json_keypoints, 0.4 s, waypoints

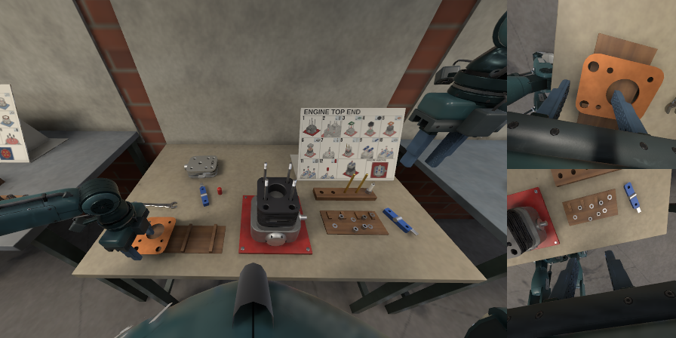R 376 -333 320, 0 0 -100, -1 -100 0, 41. L 339 318 44, -1 0 -100, 100 0 -1, 63. Base. Head 0 41. Camera 113 0 527, 75 0 -66, 0 -100 0
{"right": {"points": [376.3, -333.2, 440.2, 376.7, -302.6, 320.2, 376.2, -363.1, 320.1]}, "left": {"points": [340.1, 317.9, 163.7, 380.7, 317.5, 43.4, 297.8, 317.9, 44.0]}, "base": [0.0, 0.0, 0.000], "head": [-0.001, 0.719]}

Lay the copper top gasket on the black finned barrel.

{"right": {"points": [376.7, -333.2, 440.1, 377.0, -302.3, 320.1, 376.5, -363.4, 320.0]}, "left": {"points": [343.9, 315.8, 147.2, 384.9, 316.0, 27.1, 301.9, 316.0, 27.4]}, "base": [0.2, -0.2, 0.000]}
